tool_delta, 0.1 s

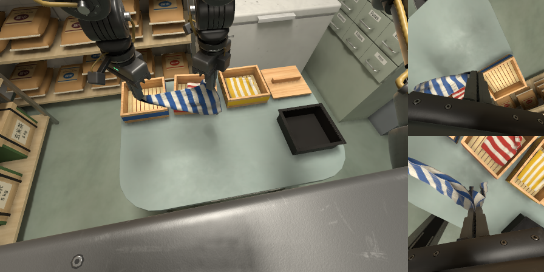R 21 409 406, 1 100 0, 55 0 83, 3. L -188 408 366, 0 100 0, -82 0 58, 2. Camera 686, 0 87 49, 100 0 0

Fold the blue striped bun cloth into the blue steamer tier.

R498499504500506497502 L499499496501499504498
